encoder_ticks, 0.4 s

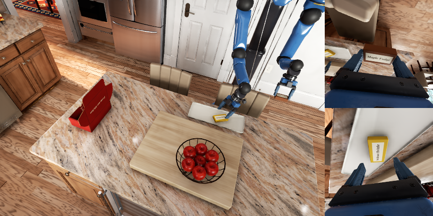R joints -17 38 51 -24 -77 65, 696 -122 76, 32 -32 -89, 71 71 0, 81. L joints 3 -8 132 1 -98 -3, 443 229 156, 42 0 -91, 0 100 1, 83. Torso joints 830. Base. Camera 1713 -213 1123, -63 -23 -75, -38 93 4
1855,2477,2634,1770,1175,2790,81,2079,1952,3545,2059,930,2019,83,830,0,0,2048

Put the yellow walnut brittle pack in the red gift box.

1857,2486,2587,1767,1208,2803,81,2079,1953,3546,2058,929,2020,81,830,0,0,2048
